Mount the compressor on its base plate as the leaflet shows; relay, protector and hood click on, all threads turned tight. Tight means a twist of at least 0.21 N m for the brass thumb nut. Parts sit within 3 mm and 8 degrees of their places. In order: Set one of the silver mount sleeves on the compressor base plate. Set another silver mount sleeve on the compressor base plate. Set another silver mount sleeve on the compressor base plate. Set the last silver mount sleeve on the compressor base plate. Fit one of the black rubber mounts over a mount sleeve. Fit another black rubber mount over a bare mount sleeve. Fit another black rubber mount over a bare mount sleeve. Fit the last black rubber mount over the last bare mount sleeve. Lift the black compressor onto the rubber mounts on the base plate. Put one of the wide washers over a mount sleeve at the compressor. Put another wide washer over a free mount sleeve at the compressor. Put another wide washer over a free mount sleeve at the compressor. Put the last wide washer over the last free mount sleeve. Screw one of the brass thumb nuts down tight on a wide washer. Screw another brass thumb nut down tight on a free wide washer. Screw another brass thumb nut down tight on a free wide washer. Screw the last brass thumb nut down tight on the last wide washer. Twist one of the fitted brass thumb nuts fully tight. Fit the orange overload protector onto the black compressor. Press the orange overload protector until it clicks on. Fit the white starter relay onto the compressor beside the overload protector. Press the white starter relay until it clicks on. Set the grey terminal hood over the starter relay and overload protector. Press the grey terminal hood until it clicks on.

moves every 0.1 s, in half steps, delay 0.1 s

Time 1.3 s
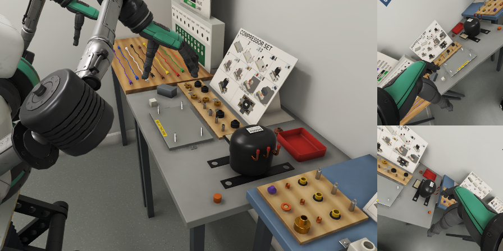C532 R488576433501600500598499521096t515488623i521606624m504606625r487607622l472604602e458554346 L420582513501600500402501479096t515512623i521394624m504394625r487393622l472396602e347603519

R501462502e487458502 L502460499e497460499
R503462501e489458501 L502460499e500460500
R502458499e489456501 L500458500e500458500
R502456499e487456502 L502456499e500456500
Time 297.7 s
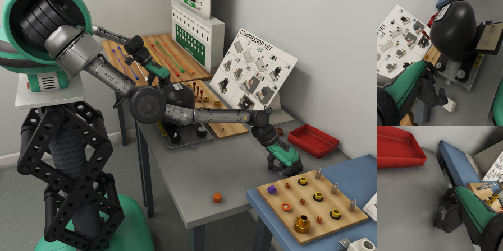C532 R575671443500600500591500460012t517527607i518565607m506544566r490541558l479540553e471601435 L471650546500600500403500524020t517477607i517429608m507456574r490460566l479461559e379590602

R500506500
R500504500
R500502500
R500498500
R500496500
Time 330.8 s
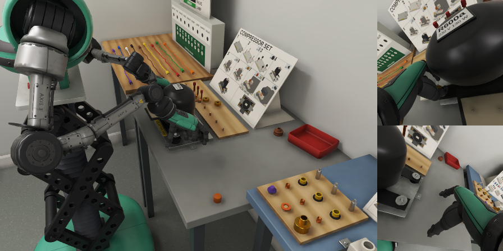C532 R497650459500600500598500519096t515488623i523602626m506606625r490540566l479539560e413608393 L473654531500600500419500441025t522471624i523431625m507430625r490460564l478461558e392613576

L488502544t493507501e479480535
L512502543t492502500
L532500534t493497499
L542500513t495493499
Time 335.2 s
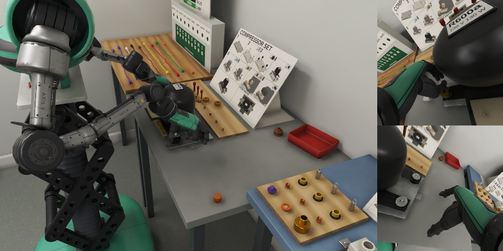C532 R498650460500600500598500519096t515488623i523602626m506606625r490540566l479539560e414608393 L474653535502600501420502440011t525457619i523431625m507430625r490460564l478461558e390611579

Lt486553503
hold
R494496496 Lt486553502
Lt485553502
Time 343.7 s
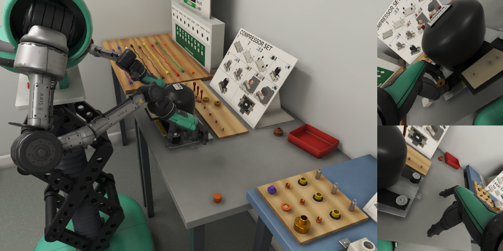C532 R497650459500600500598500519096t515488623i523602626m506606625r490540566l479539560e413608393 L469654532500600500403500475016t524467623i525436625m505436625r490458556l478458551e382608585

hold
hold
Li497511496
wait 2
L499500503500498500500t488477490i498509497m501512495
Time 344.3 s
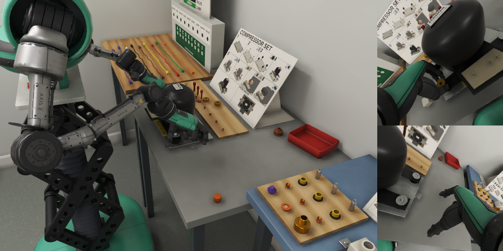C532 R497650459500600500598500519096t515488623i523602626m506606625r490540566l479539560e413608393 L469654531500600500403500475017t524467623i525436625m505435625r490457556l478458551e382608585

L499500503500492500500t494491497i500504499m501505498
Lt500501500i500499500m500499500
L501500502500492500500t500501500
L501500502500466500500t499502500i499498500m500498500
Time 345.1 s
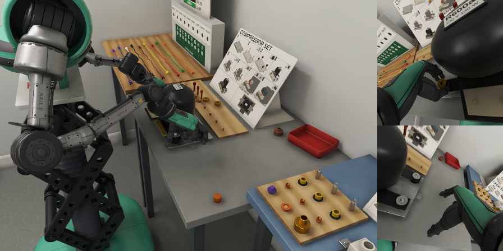C532 R497650459500600500598500519096t515488623i523602626m506606625r490540566l479539560e413607393 L469654532501600499429500430026t524473624i525432625m505431625r490457556l478458551e385615572

L499498498501414502500t491500500i499503500m501502500r500503510l501503508
L501498497500440500500t492502500i499505500m501504500
L499500498500470500500t494502500m501504500
Li499499500m501504501
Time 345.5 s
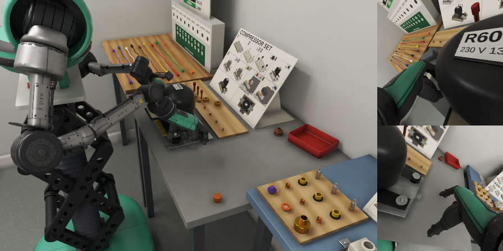C532 R497650459500600500598500519096t515488623i523602626m506606625r490540566l479539560e413608393 L469654532500600499472499404026t516475624i524434625m506433625r490460565l479461558e391620555

Lt500496500i499503500m500501500
Lt501483496i498509497m500506497r500499498l500499498
L502500499500506500500t502472491i498515495m499512494r500500497l501500497
L502500499500538500500l501500497
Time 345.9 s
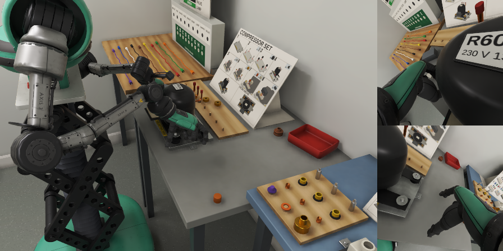C532 R497650459500600500598500519096t515488623i523602626m506606625r490540566l479539560e413608393 L469655532500600499474500404022t515472624i523435625m506436625r490460565l479461558e392621554

L502500499500576500500t503475491i498515495m500511495r500500497l501499497e474482581
L500500500500596500500t503472489i498517494m500512495r500500497l501499497
L502500499500602500500t500471488i498519493
L503500496500602500500t495471488i498520493r500499497l500500498
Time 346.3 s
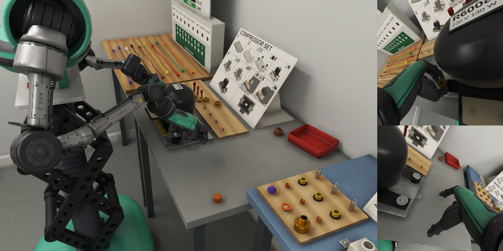C532 R497650460500600500598500519096t515488623i523602626m506606625r490540566l479539560e413607393 L468655532500600500430500429018t523470623i524434625m505440623r490460561l479460554e387618567

L505498496499596498500t491472489m501508497l500500498e478444597
L504498494497562499500t487473489i497520493m501506497r500499497
L503498492497528499500
Lt484473489m501504498r500499498l500499499
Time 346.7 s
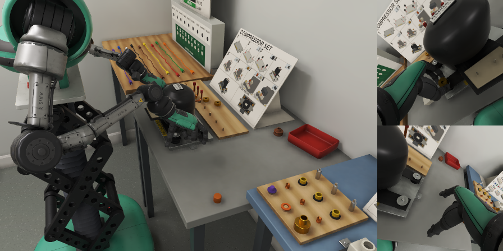C532 R497650460500600500598500519096t515488623i523602626m506606625r490540566l479539560e413608393 L468655533500600500404500473015t528469623i524434625m505443622r490459558l479460552e382608585

Lt483473489i497521493
Lt482473488
Lt481473488r500499499l500499499
hold
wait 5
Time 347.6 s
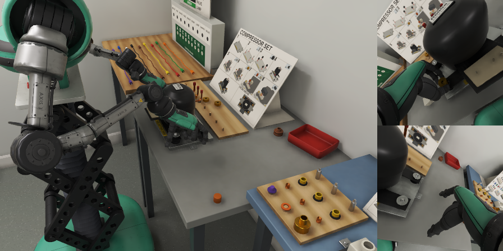C532 R497650460500600500598500519096t515488623i523602626m506606625r490540566l479539560e413608393 L468655533500600500403500474016t527469623i523433626m504443623r490457556l478458551e382608585

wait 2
R518500518500494500500t500510501i500497500m500494500 L505498491498498501500t490486496i499511497m501502499
R535500541500488500500t500515501i500491500m500489500 L505498491498494501500t501500500i500501500m500501500
R553500565500482500500t500515501i500492499m500488500 L505498491500496500500t500501500i500499500m500499500
R565502580500476500500t500512500m500488500 L505496491499500498500t499501500i500498500m500498500
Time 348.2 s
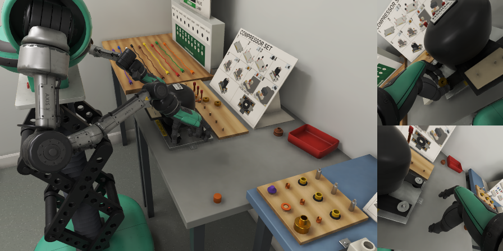C532 R501650465500600500597500525081t515499624i523594627m506598625r490540566l479539560e418610395 L468655533500600500405500470018t528470623i524433626m504443623r490457556l478458551e382608584

R574500589500474500500t500513500i501494499m500488500 L502484490t498501500i500498500m500497500
R574500591502474499500t500514500i501489500m500488500 L503472492t499502500i500497500m500496500
R574498591503474501500t500512500i500487500m500488500 L505462491t499504500i500497500m500496500
R571498592502474499500t500508500i500488500m500488500 L501466497t500503500i500499500
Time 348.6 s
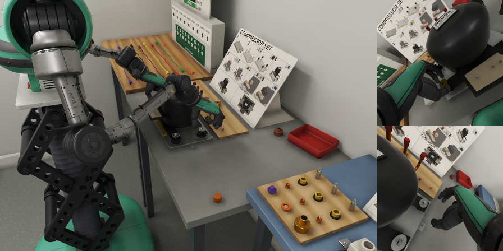C532 R518650486499600499590501544050t515517624i524582625m506581625r490540566l479539560e441615412 L469650532501600500404500471025t527473623i524429626m504438623r490457556l478458551e383609584

R562498601502472499500t500502500i500494500m500495500 L500478500t495502501m501495501r500500503l500501503
R547500608502472499500t500502500i500495500m500495500 Lt492501501i500501500m502495501r500501504
R528498615502472499500t500499500i500499500m500499500 Lt491501501i500501500r500503504l501502506
R510498617502472499500t500505499i500497499m500496499r500501498l500500498 Lt494501500m502497501r500502505l500501504
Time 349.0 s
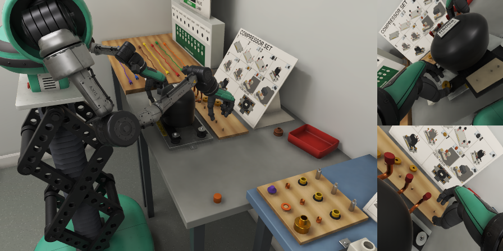C532 R528650504499600499581501559039t515520624i524575625m506574625r490540566l479539560e452613424 L469647532500600500404500471029t521475624i524429626m505433624r490458559l478459553e383608584

R492500617502472499500t500501500i500499500m500499500r500501500l500499500 Lt496501500r500501505l500500503
R478500617502472499500t500505500i500497500m500498500r500500499l500500499e530480568 Ll500500502
R469498617502472499500t500499500i500499500m500501500r500500501l500500501e542468555
R469498615502474499500t500499500i500499500e541462558 Lr500500502l501500502
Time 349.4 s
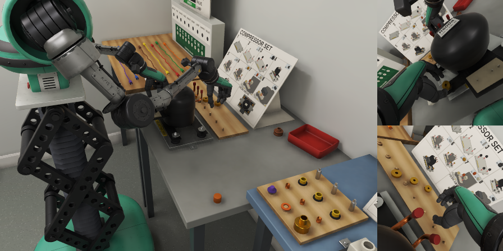C532 R526650529500600499567501574034t515523624i524572625m506572625r490540565l479539559e461610440 L469647532501600500404500471031t516476624i524430626m506431625r490460565l478460558e383608584

R470500614502474499500e526466572 Lm500499500
R471500611503476501500e511468583 Ll500500501
R474500594503478501500
R480498569502484499500
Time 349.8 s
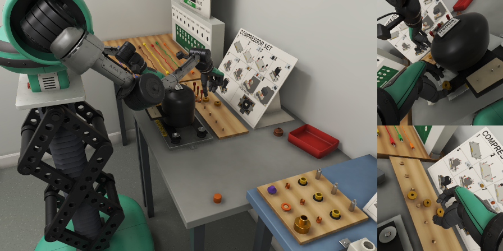C532 R520650552500600499553501585036t515522624i524572625m506573625r490540566l479539559e467602455 L469648532500600500404500471031t516476624i524430626m506430625r490460566l479460559e383608584

R487500537502492499500
hold
R500500500
hold
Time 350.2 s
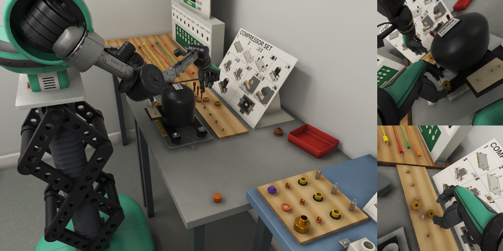C532 R518650558500600500548500588036t515522624i524572625m506573625r490540566l479539560e467599463 L469648532500600500404500471031t516476624i524430626m506430625r490460566l478460559e383608584

hold
hold
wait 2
R500522496
R499546494
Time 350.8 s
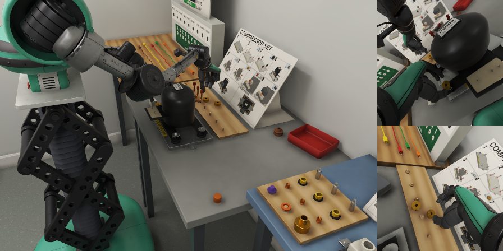C532 R519651558500600500549500587036t515522624i524572625m506573625r490540566l479539560e466599463 L469647532500600500404500471031t516476624i524430626m506430625r490460566l478460559e383608584

R497556495e496502502
R499548498t500502500i500498500m500498500e505494502
R501534497t500504500i500496500m500496500
R499520498t500504500i500496500
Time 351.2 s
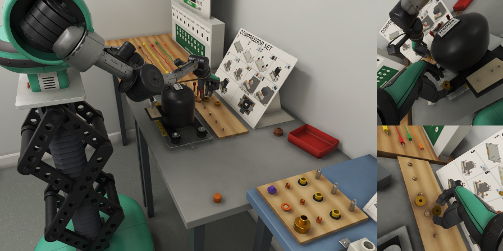C532 R518661557500600500549500587034t515523624i524571625m506572625r490540566l479539560e466599463 L469647532501600500404500471031t516476624i524430626m506430625r490460566l478460559e383608584

Rt500504500i500496500m501496500
Rt500504500i500496500m501496500
R500500500i500496500m500496500
Rt500499500i500496500m500501500
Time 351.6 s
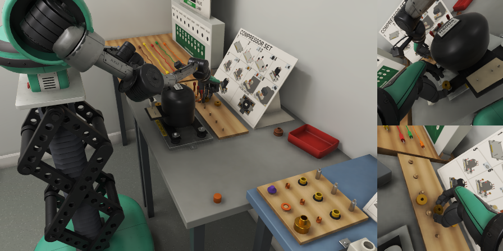C532 R518662557500600500549500587025t515527624i524566625m507567625r490540566l479539560e466599464 L469648532500600500404500471031t516476624i524430626m506430625r490460566l478460559e383608584

Ri500496500
R500498500t500502500i499500500m500499500
R500494500t501513497i499497499m500494499r500500499l500500499
R500486500t502518495i499495498m499491497r500500497l501500497
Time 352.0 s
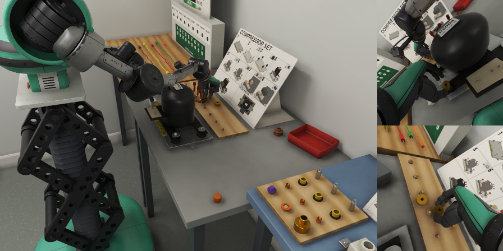C532 R518662557500600500549500587024t515526624i524564625m506567625r490540566l479539559e466599464 L469648532500600500404500471031t516476624i524430626m506430625r490460566l478460559e383608584

R500470500t501517495i499492497
R502456495t501518495i499490497m499490496r500500497l501501497 L504500503t499503500i500498499m500498500
R507446472t501521493i499489496m500488495r500500497l500500498 L519500516500502500500
R513448445t501523492i498489496l500500498 L538502533500506500500i500498500
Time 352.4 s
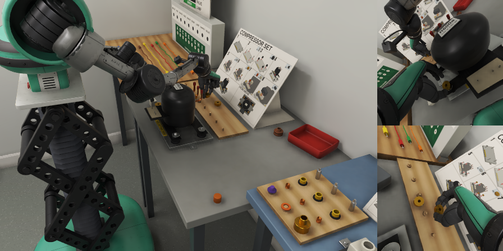C532 R519656557500600500549500587020t516530624i524563625m506566625r491540562l479540556e467599462 L469648532500600500404500471034t515478624i524429625m506429625r490460566l478460559e383608584

R521466419498504501500t502526490i498488496m500486494r499500497l500500498 L560504556501510502500
R525486404t502529488i498487495m500485493l500501498 L578504569500512500500e533474526
R525500395498504501500t503530487i498486495m499484493r500501497l500501498 L585504577500512500500e537472527
R523502396500504500500t503529488m499484493l500501498 L587504580500512500500
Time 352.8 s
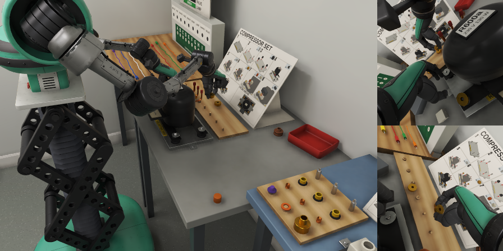C532 R523650539500600500550500586019t515530624i524562624m506566625r490540559l479540553e469602447 L483649544500600500402500478036t515479624i524427626m506428625r490460566l478460559e388605588

R519500396501504502500r500501498l500501498 L586504578500514500500
R512500395501504502500 L585504575499514498500
R500498394498504501500 L570504562499510498500
R486500396498504501500t502529488r500501499l500501499 L551502546501508497500
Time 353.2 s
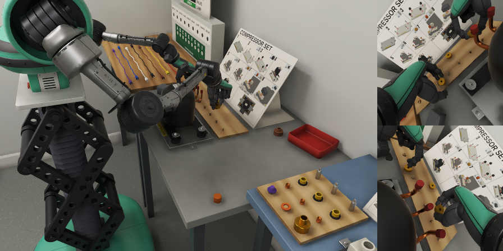C532 R526650518500600501553500585018t516531624i524562624m505566625r490541557l478541551e468604429 L500650560499600499401499487036t515479624i524427626m506428625r490460566l478460559e397600591

R469500402e470488401 L527500525
R457500410500504500500
R459498429
R467500449
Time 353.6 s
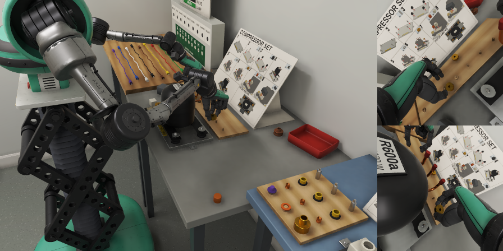C532 R520650498501600500555499583018t515531624i524562624m505566625r490542556l478542551e461602409 L505650565500600500401500490036t515479624i524427626m506428625r490460566l478460559e401598591

R481498474
hold
hold
hold
